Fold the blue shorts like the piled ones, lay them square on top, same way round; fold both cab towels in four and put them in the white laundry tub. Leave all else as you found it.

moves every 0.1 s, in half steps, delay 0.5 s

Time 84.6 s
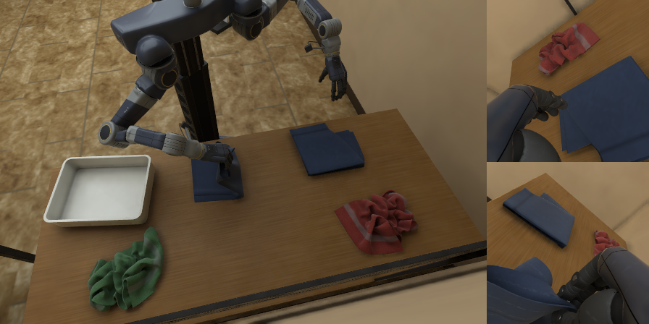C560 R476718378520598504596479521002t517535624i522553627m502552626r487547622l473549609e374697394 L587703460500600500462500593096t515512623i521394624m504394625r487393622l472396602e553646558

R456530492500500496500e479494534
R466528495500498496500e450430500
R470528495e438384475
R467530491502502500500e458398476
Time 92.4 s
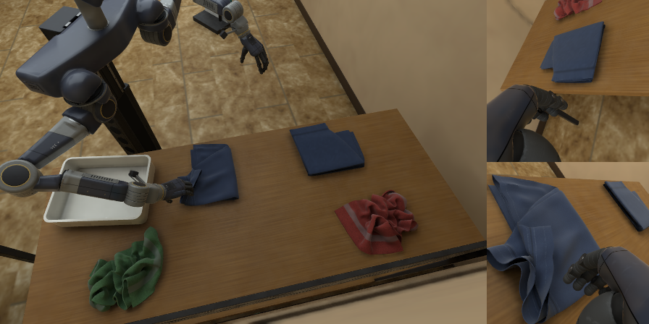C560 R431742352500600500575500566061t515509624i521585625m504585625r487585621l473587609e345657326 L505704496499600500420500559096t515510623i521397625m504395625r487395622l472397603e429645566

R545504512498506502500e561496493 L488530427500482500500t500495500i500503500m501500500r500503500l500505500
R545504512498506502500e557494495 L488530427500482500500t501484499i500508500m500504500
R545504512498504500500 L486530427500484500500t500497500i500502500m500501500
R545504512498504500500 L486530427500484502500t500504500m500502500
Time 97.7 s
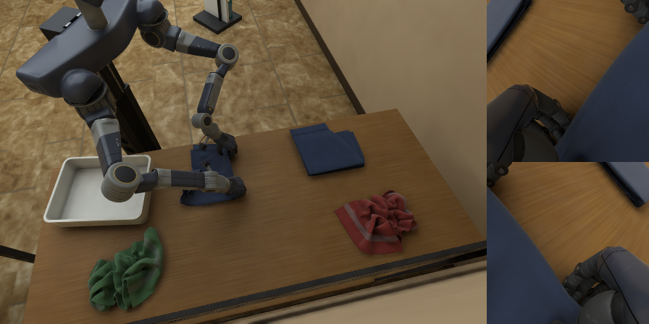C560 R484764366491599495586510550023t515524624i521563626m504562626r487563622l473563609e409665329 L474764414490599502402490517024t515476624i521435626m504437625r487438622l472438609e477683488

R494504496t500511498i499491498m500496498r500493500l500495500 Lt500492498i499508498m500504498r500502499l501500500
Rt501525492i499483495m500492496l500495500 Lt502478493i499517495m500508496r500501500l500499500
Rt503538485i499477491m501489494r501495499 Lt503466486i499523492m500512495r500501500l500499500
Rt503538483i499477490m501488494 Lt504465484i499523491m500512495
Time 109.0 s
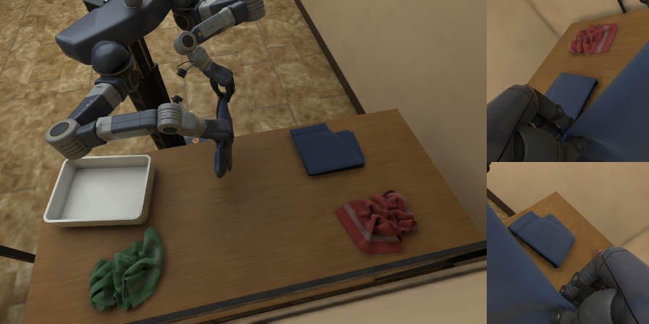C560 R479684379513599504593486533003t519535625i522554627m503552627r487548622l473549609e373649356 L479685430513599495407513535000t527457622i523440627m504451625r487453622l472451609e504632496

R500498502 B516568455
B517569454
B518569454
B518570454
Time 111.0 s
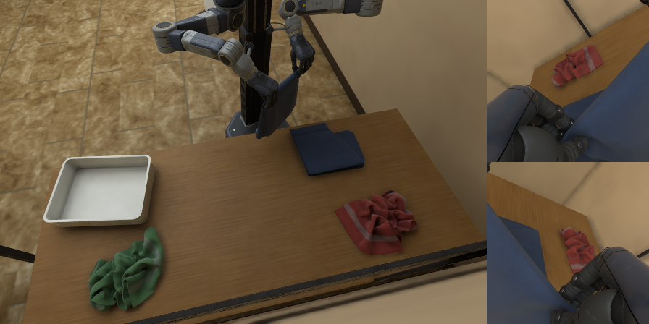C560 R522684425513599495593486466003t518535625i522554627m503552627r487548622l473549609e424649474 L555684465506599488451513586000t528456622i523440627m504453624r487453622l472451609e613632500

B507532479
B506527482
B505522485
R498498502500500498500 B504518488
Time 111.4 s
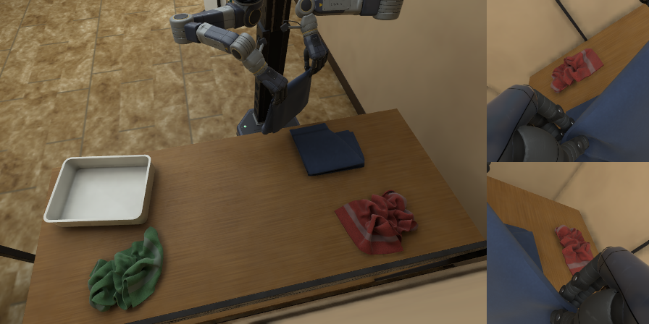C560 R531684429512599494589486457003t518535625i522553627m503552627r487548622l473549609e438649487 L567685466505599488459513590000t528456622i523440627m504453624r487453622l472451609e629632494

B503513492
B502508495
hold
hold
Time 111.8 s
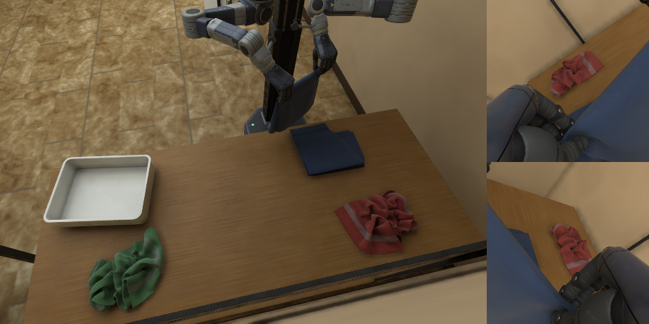C560 R536684431512599493587486452003t518535625i522553627m503552627r487548622l473549609e448649495 L574685465504599487464513593000t528456622i523440627m504453624r487453622l472451609e639632490

hold
hold
Lm500507496
hold
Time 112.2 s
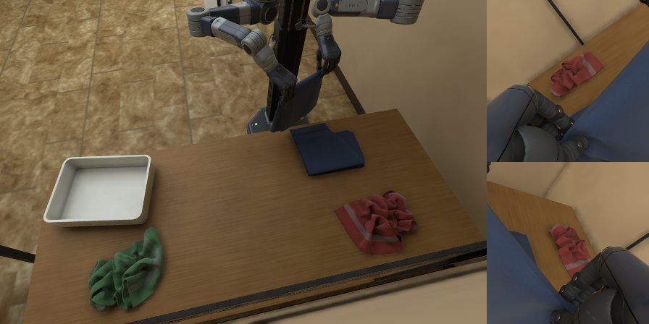C560 R538684431512599493585486450003t518535625i522553627m503552627r487548622l473549609e452650498 L578685465504599487467513594000t528456622i523441627m504453624r487453622l472451609e643632487

Lm501507496
Lm502506497
hold
hold
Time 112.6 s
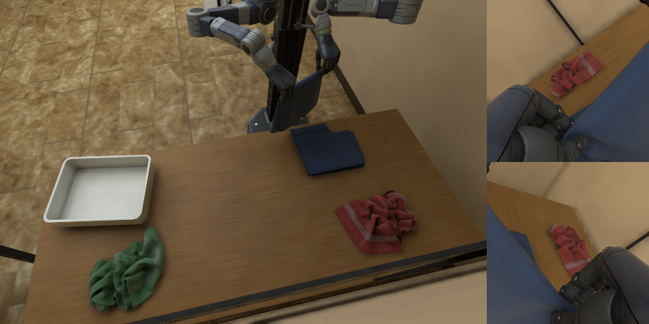C560 R538684431512599493585486450003t518535625i522553627m503552627r487548622l473549609e452650499 L577685465504599487467513593000t528456622i523440627m504453624r487453622l472451609e643632487

hold
hold
hold
hold
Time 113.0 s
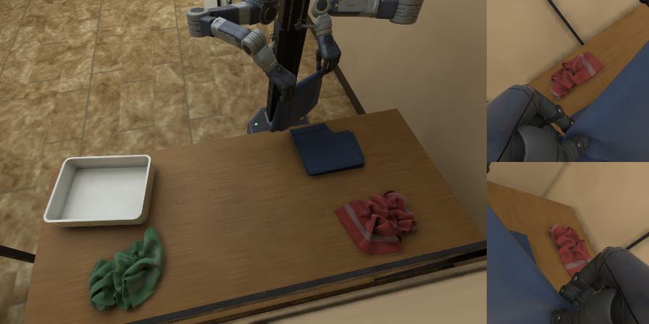C560 R538684431512599493585486450003t518535625i522553627m503552627r487548623l473549609e452650498 L577685465504599487467513593000t528456622i523440627m504455623r487453622l472451609e643632487

hold
hold
hold
hold
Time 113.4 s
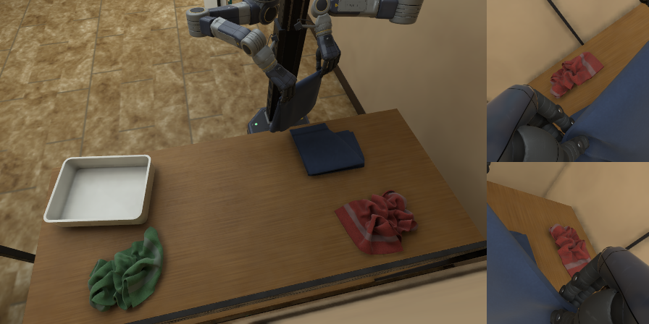C560 R538684431512599493585486450003t518535625i522553627m503552627r487548623l473549609e452650498 L577685465504599487467513593000t528456622i523440627m504455624r487453622l472451609e643632487

hold
hold
hold
hold
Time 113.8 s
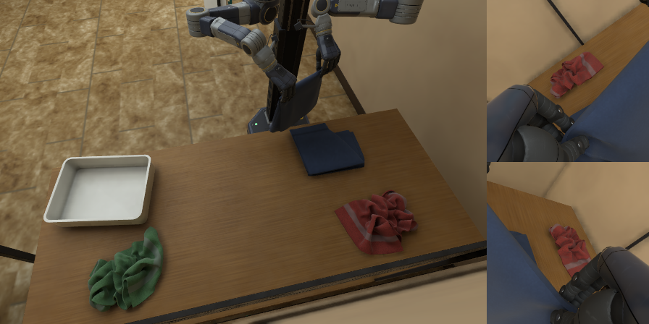C560 R538684431512599493585486450003t518535625i522553627m503552627r487548623l473549609e452650498 L577685465504599487467513593000t528456622i523440627m504455624r487453622l472451609e643632487

hold
hold
hold
hold
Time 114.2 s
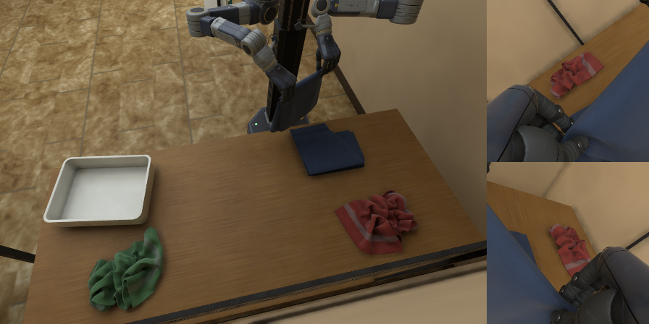C560 R538684431512599493585486450003t518535625i522553627m503552627r487548623l473549609e452650498 L577685465504599487467513593000t528456622i523440627m504455624r487453622l472451609e643632487

hold
hold
hold
R517502517498510500500 L524502504498510500500
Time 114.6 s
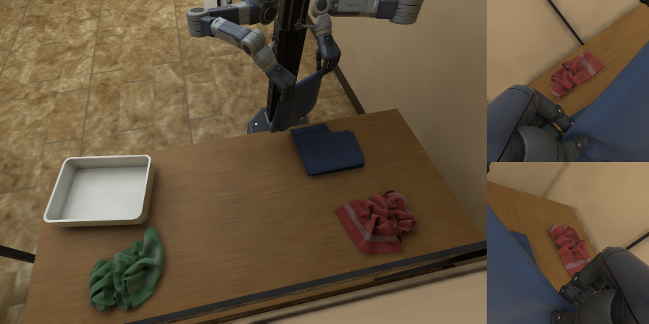C560 R538684431512599493585486450003t518535625i522553627m503552627r487548623l473549609e452650498 L577685465504599487467513593000t528456622i523440627m504455624r487453622l472451609e643632487

R531508533498520498500 L548508504498518500500
R539508541498522498500 L558510507496522502500
R541508542498522498500e504470504 L558510507496522502500e584508545
R537510539498522498500e506484495 L554508505496522500500e582512551
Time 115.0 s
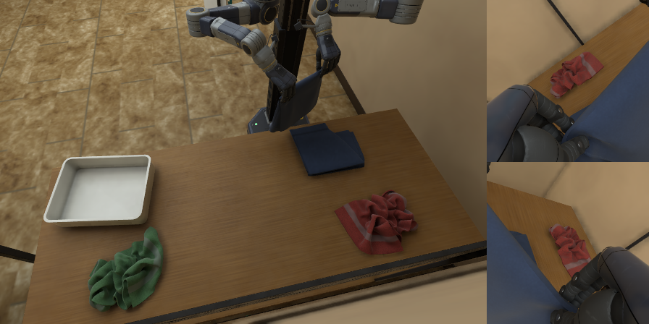C560 R538684431512599493585486450003t518535625i522553627m503552627r487548623l473549609e452650498 L577685465504599487467513593000t528456622i523440627m504455624r487453622l472451609e643632487

R535510539498522498500e509498485 L552508504496522500500e581520557
R535510539498522498500e512504477 L552510504496522500500e581524567
R535510537498522498500e517512467 L552510504498522500500e578528575
R537510537498522498500e522518458 L554508505498522500500e573532582
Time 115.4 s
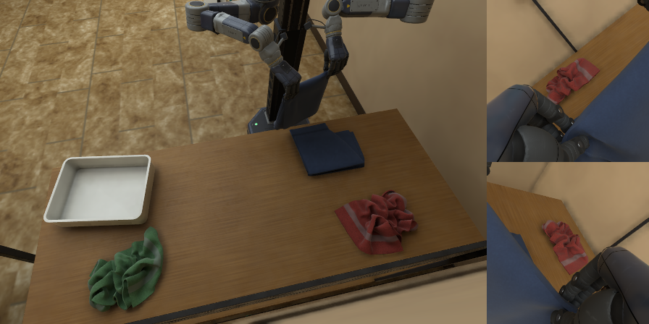C560 R543686437512599490579484440003t517535625i522553627m503552627r487548623l473549609e452645501 L585686465503599485478515596000t529456622i523441627m504455623r487453622l472451609e656634492

R537508539498522498500e530508452 L554508505496522500500t492471485e567536588
R535508539498522498500e539496447 L554510505496522502500e556534599
R533512533498522498500e543490445 L550512504496520502500
R523520508500514498500 L533520491498512500500i497528488
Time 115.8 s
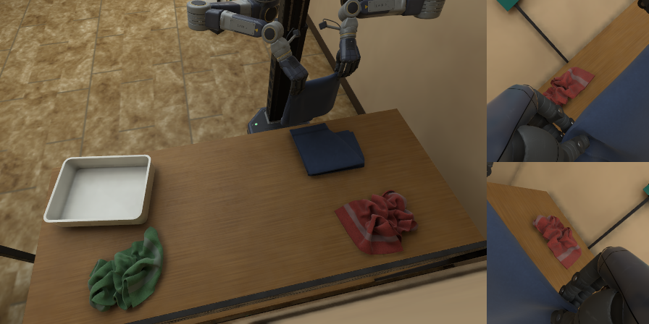C560 R551689445511598486567482428003t517535625i522553627m503552627r487548623l473549609e454643498 L597689465501598482495518598000t529456622i522441627m504455623r487453622l472451609e674638505

R509528483502504500500 L514530477502504500500
R503534470504500502500 L505534470504500498500m501506497
R501536470 L503534470i499529488
R502534472502500500500 L506532472502498500500
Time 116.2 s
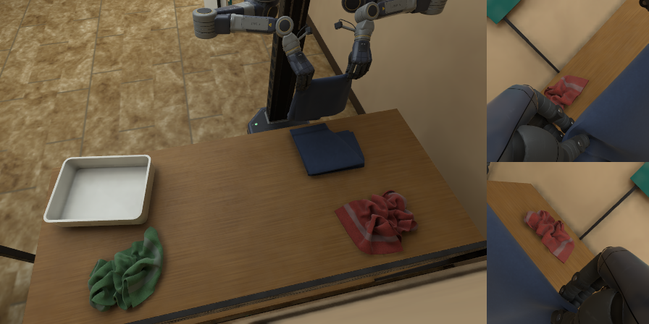C560 R560691453511598483553480417003t517535625i522553627m503552627r487548623l473549609e460645488 L610691466497598480513520597000t530455622i522440627m504456623r487453622l472451609e689645525

R504532472502500500500 L508532475502498500500
R505530470504500502500e511512489 L508530473502500500500t491471484e491512483
R505528468e511508489 L507530470504500500500
R505528468502502500500e511514489 L507530468
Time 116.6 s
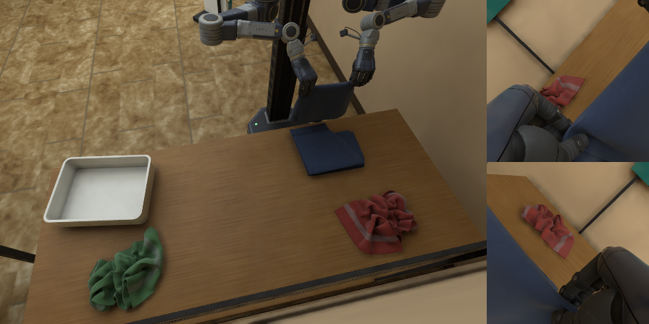C560 R563698450509598484550481415003t517535625i522553627m503552627r487548623l473549609e466647481 L613698460497598481517519597000t529455622i520440627m506456623r487453622l472451609e692650530

R505528468502502500500 L507528468502498498500
R505528468504500502500 L507526468502498498500
R505526470 L507524470502500500500
R502516482 L505516484502500500500
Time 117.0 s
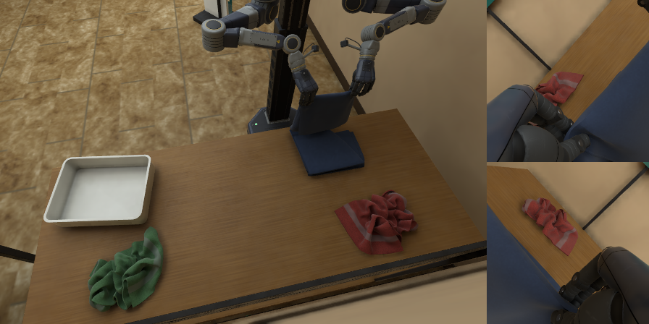C560 R564705444508599485550483415003t517535625i522553627m503552627r487548623l473549609e468651479 L615705455497598483517517597000t530455622i521441628m507456624r487453622l472451609e691655527

hold
hold
hold
hold
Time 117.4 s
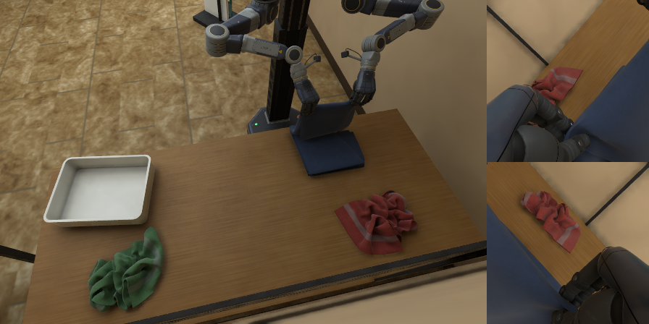C560 R566712436507599488550486414003t517535625i522553627m503552627r487548623l473549609e471654476 L616712446498599486517514597000t530455622i521441628m507456624r487453622l472451609e689658523

hold
hold
hold
L500498502
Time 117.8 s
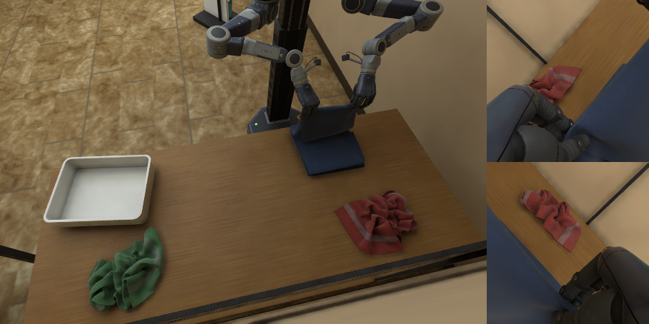C560 R566714434507599488550486414003t517535625i522553627m503552627r487548623l473549609e472656475 L617714445497599487517514598000t530455622i521441628m507456624r487453622l472451609e689659522

R498500500 L500500500
R501514484502500500500 L505514484
R507530466504500502500 L509530467504500498500e490506479
R510538457504500502500 L512538457e482506470
R508538454504500502500 L512538457504500500500
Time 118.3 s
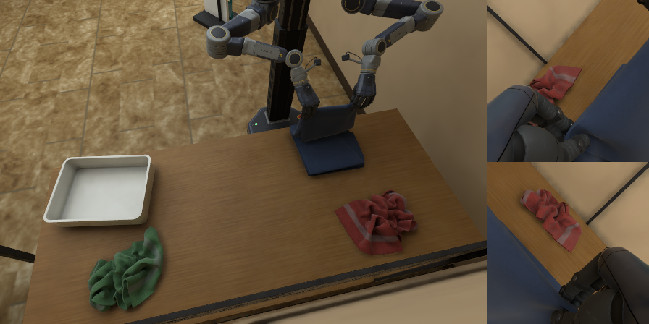C560 R566714434507599488550486414003t517535625i522553627m503552627r487548623l473549609e472656475 L617714445497599487517514598000t530455622i521441628m507456624r487453622l472451609e688659522

R508538458504500502500 L512538459504500500500
R508538458504500502500e525512484 L512536459504498498500
R508540458504500502500e532514483 L511540461504498498500
R508542458506502502500e534516483 L510542459506500499500
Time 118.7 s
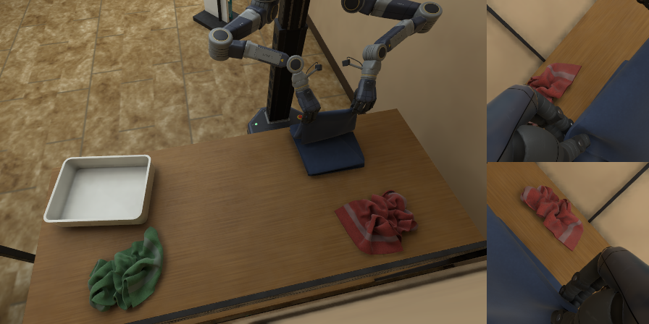C560 R567718429506599490550488414003t517535625i522553627m503552627r487548623l473549609e474657474 L618718440498599488518512598000t530455622i521441628m507456624r487453622l472451609e687660519

R508544456506502502500e536516483 L512544457506500499500
R508544456506500502500 L512544459506500499500
R508542458506500504500 L510544459506500499500
R506542458506500504500 L510542459506500499500
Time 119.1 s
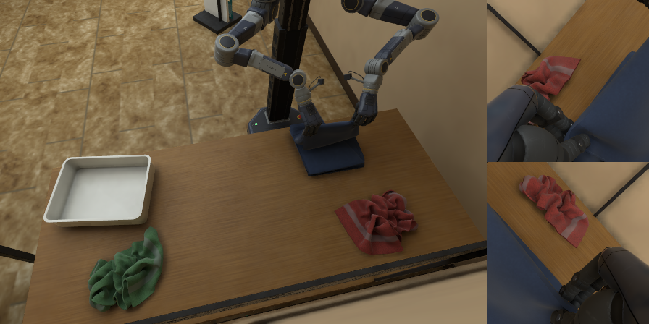C560 R570727419504600493550492414003t517535625i522553627m503552627r487548623l473549609e479661470 L620727430499600492517508598000t530455622i521441628m507456624r487453622l472451609e684663514

R505540464506500502500 L509540465506498499500
R505534470504500502500 L507534470506498499500e468514473
R502532472504500504500 L506532472506500499500e468514475
R504532472504500504500 L506532472504500498500e468516477
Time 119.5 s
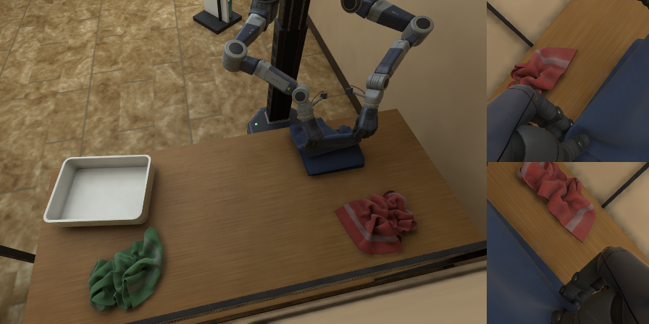C560 R572737410502600498550498414003t517535625i522553627m503552627r487548623l473549609e487665466 L622737421500600497518503598000t530455622i521441628m507456624r487453622l472451609e678667507

R504532472504500502500 L506532474504500498500
R504532472504500502500 L508532473504500498500
R502528476504502502500 L506528478504500498500
R499522484504502502500 L503524486504500498500
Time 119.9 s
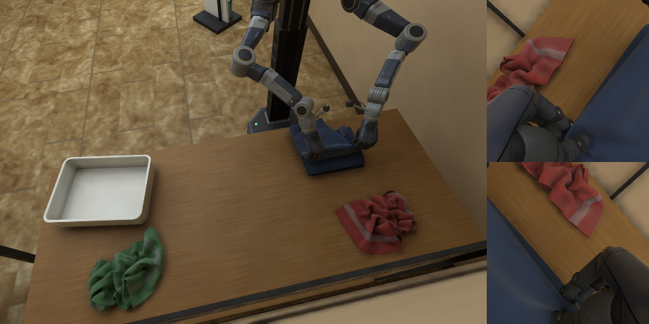C560 R573746402499600503550503414003t517535625i522553627m503552627r487548623l473549609e495669464 L624746413500600503517497598000t530456622i521441628m507456624r487453622l472451609e671671501

R499520488504500502500 L503522488504498498500
R501522488 L505524490504498498500
R501520492502500502500 L504518494
L502514498502500500500
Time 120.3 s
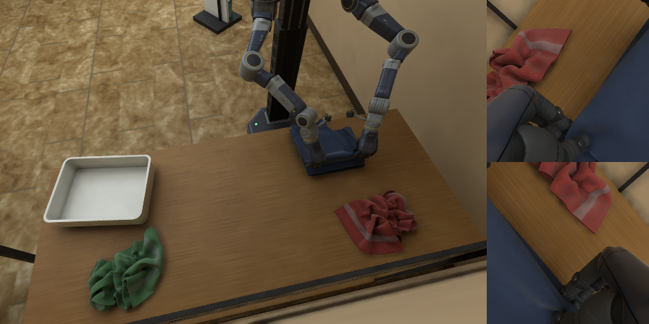C560 R575753396497600506550507414003t517534625i522553627m503552627r487548623l473549609e504674462 L625753406501600507518493598000t530456622i521441628m507456624r487453622l472451609e664675496

hold
hold
hold
R498504496t503538482i497477490m502487493r501500499l499501500 L502502496t491473486i498525490m498505497r500499500l500499500
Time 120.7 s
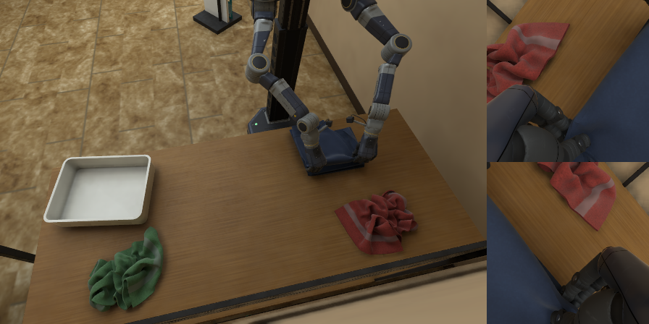C560 R575755393496600509550510414003t517534625i522553626m503552627r487548623l473549609e510677462 L626756404502600510517490598000t531456622i521441628m507456624r487453622l472451609e658678493

R501494492t500521491i499493497m501500497r499510501l496511502 L501492492t488489495i499509497m498493501r499488502l498491502
R503494490t498494499i500516501m498522501r499522501l496523503 L499492490t485518502i500490499m498474503r498469503l497477502
R502494494t497477500i499525500m498526500r500528500l499530501 L499494494t485534502i500476498m499464502r499470500l500470500
R502494498t497473500i499527498m498525497 L498492496t487535502i500479498m500471500r501481498
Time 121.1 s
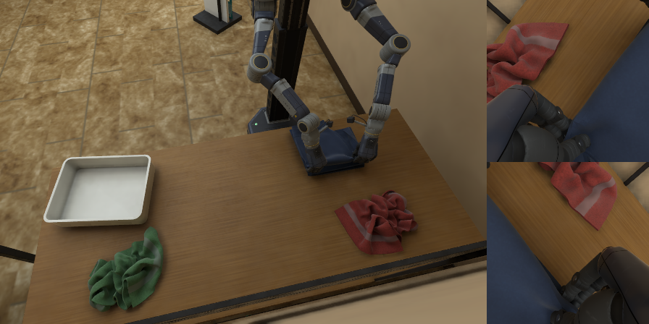C560 R575756393495599509550511414003t517534625i522553626m503552627r487548623l473549609e512678462 L626756404501599510518490598000t531456622i521441628m507456624r487453622l472451609e657679493

R502492500t498476499i499519497m500513497r502510498l502510498 L498492498t493528499i500484498r502493497l501488499
R504494500t500492499i500508499r501508499l502507498 L496492500t498509499i500496499m500494499r501494499l502493499
R504496498t500501500 L498494498t501499500m500498500
R504496496r500504500 L498496496i500501500l501498499
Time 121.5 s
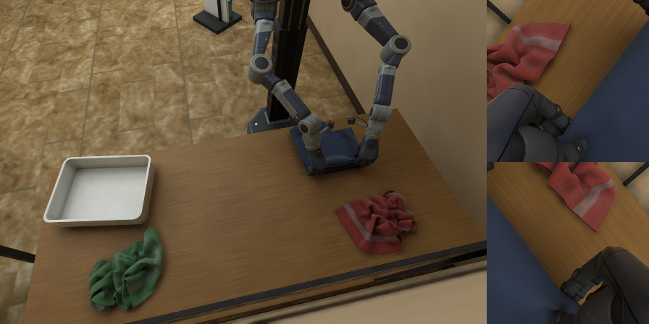C560 R576755391495599510550511414016t517532624i522561627m504565628r486564624l469566612e512677462 L626755402501599511517489598011t522463623i521435627m504439626r486433625l469435612e657678492

R502496496i500499500 L498496496t502496500
R502496498 L496496496t501498500
R502492500 L498492498
R500476502e502486496 L500476504
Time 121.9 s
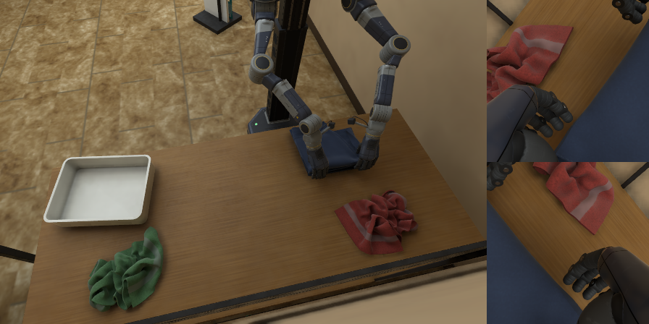C560 R577754390495599509550511414061t515507624i521584625m504583625r488581622l472583610e513677462 L626754401501599511517489598062t513494624i521416625m504417625r487418622l472416610e656678492

R496460506e491474493 L501460506
R493454507e484474495 L503452508
R493454511e482476496 L501450512e518468502
R484454529 L499454534500498500500
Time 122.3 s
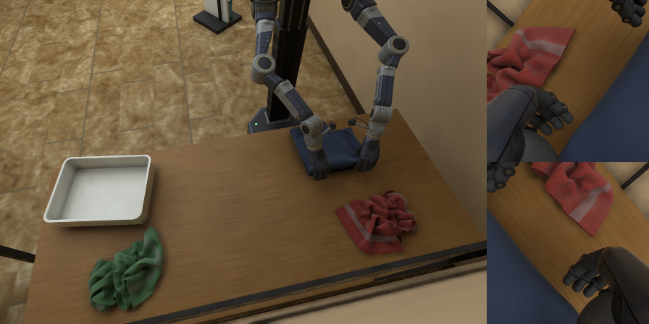C560 R578753389495599509550511414057t515510624i521583625m504583625r488583622l472585609e515677462 L625754399501599511517489598057t515489624i521417625m504417625r487417622l472415609e654678491

R474456550498502500500 L495456556498496500500
R469456562498504500500 L496456568498494500500
R469456564500504500500e441466511 L496456570500494500500
R469458562500504498500e449462512 L496458568500494500500
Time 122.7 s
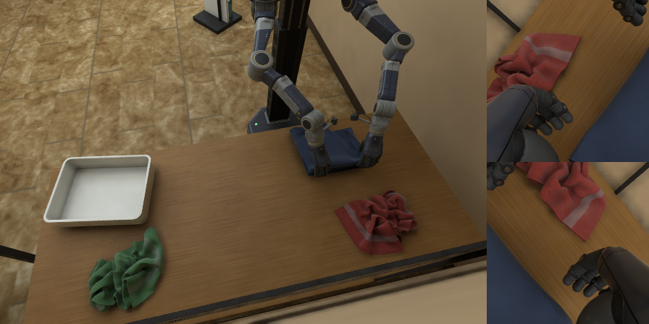C560 R577746389495599509550510414057t515510624i521583625m504583625r488584622l472585609e512672461 L626746399502599510517490598057t515489624i521417625m504417625r487417622l472415609e657674491

R471460560 L496460566500494500500
R469460560502502500500 L497458564500494500500e532464531
R471456560500504500500e477488510 L495456564500494500500e528464530
R469456560500504500500e458468523 L494458566e527468534
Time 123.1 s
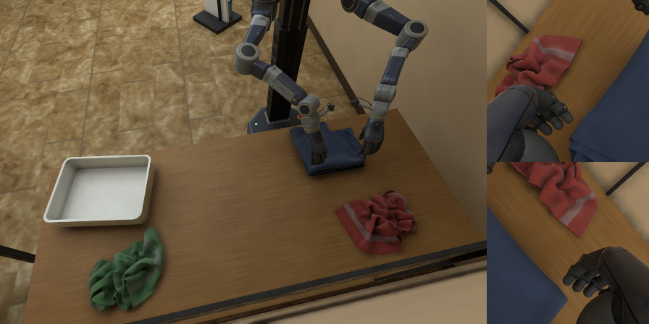C560 R572737398495600508549509413057t515510624i521583625m504583625r488584622l472585609e499664462 L626737410502600509514491599057t515489624i521417625m504417625r487417622l472415609e668665497

R469458562500502498500e458458527 L496458566500496500500e525472534
R469458562500504500500e459464529 L496458566500494500500e523472534
R471456560e463470529 L496458566500494500500e519470534
R471458560500502500500e463470531 L496458566502494502500e515468535
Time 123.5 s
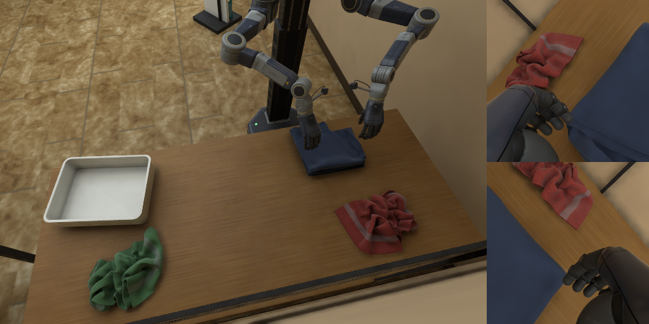C560 R565728411496600508546508412057t515510624i521583625m504583625r488584622l472586609e486656466 L625727424501600508510492599057t515489624i521417625m504417625r487417622l472415609e677657505

R471458560500504500500e461472535 L496458566502494502500
R471458560e459494535 L494456566500496500500
R471462556500502500500e463508533 L495460562500496500500e513488533
R481476535 L497476538e510508519
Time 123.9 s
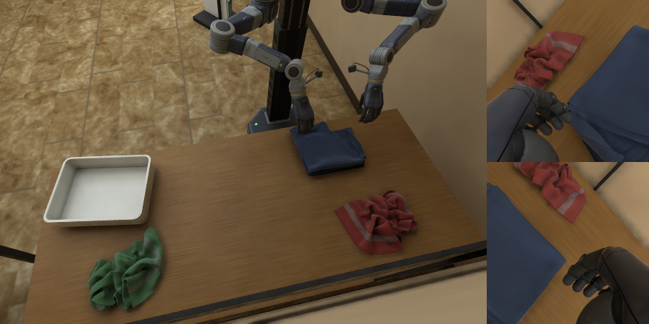C560 R558717426497600506543507410057t515510624i521583625m504583625r488584622l472586609e476648473 L624717440501600507505493600057t515489624i521417625m504417625r487417622l472415609e683650513

L499494512e502506502
R502500500502500500500 Le500500498
hold
hold
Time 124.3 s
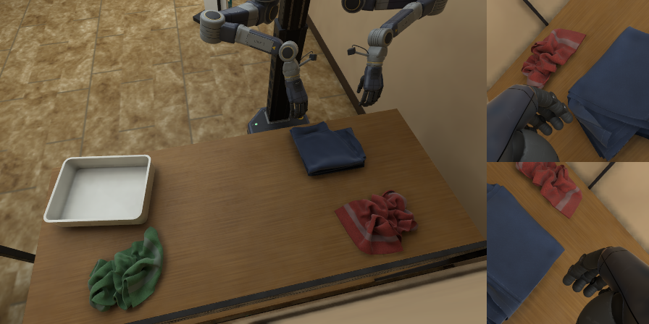C560 R552709438497600506541507409057t515510624i521583625m504583625r488584622l472585609e467644481 L624708453500600507501493600057t515489624i521417625m504417625r487417622l472415609e687643522

hold
R498498504 L498496504
R498498502 L498496502
hold
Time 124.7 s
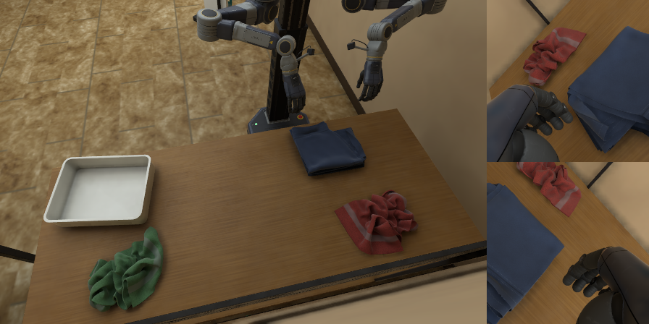C560 R550706442497600506541507409057t515510624i521583625m504583625r488584622l472585609e464644484 L623706458500600507500493600057t515489624i521417625m504417625r487417622l472415609e689643525

hold
R500498502
hold
R506506504500502500500t500492500i500508500m500509500r500509500l500507499 L500506500500506500500t500508500i500492500m500492500r500492500l500493499
